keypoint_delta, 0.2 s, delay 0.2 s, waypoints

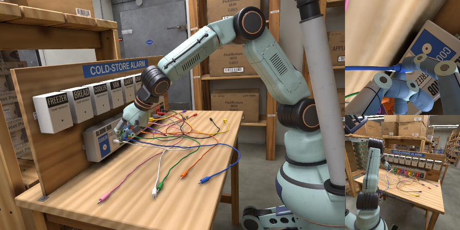R -199 278 771, -55 81 21, -75 -59 28, 18, tips 0 28 101, 11 2 142, -11 2 142. Base. Camera 371, -2 26 97, 100 8 0

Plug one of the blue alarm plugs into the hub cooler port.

R484512493489492503511509495t500500500i483497491m516496490 B500500500
